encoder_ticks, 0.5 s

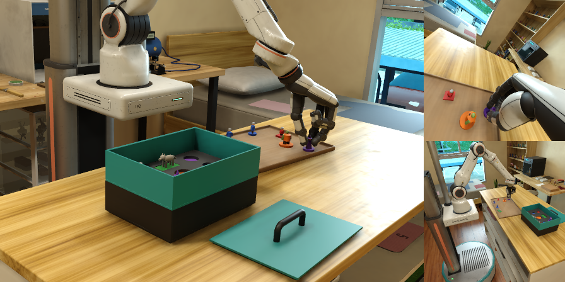R joints -7 30 111 -102 -39 79, 610 198 891, 2 4 -100, 48 88 4, 4, tips 21 53 177, 34 78 178, 9 79 178, -14 57 92, -30 56 83. Torso joints 559. Base. Camera 1324 -1031 1314, -62 72 -31, 74 67 6
1969,2385,3306,891,1600,2941,4,21,53,177,34,78,178,9,79,178,-14,57,92,-30,56,83,559,0,0,2048

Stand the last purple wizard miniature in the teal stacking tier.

1986,2333,3309,833,1563,3020,0,22,61,174,33,74,176,8,76,176,-14,58,84,-30,58,76,559,0,0,2048
